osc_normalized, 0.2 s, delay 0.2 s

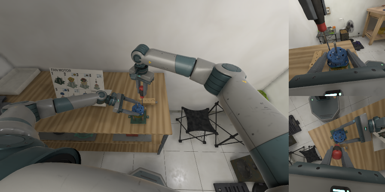R 568 167 1114, 0 0 -100, 26 97 0, 31. L 531 188 973, 23 -85 -47, -97 -26 0, 83. Base. Head 16 51. Camera 130 25 1643, 61 18 -78, 28 -96 0

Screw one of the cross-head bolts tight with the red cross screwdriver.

[0.004, -0.001, -0.002, -0.004, -0.003, -0.671, 1.00, 0.000, 0.000, 0.000, 0.000, 0.000, 0.000, -0.13, 0.000, 0.000, 0.000, 0.000, 0.000]
